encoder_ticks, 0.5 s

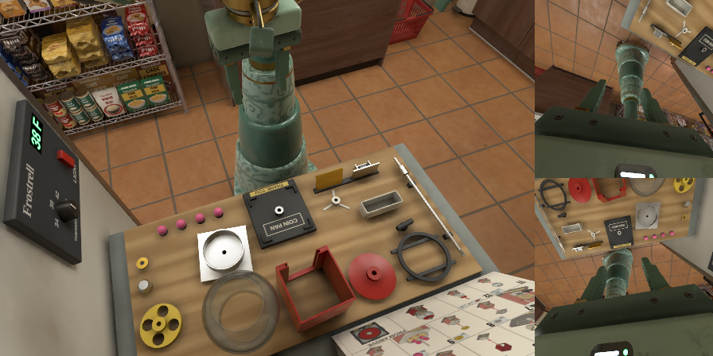R joints 56 42 -45 94 120 -142 -78, 471 -290 455, 0 0 -100, -18 -98 -1, 60. L joints 72 23 -67 77 137 -141 -74, 463 147 451, -26 0 -97, 0 -100 0, 61. Torso joints 694. Base. Camera 810 -471 792, -48 26 -84, 53 85 -4
2684,2529,1536,3114,3418,437,1166,60,2862,2314,1281,2920,3603,440,1208,61,694,0,0,2048

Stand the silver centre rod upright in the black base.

2684,2529,1535,3115,3418,437,1167,60,2863,2316,1280,2921,3605,440,1209,61,694,54,-24,1972
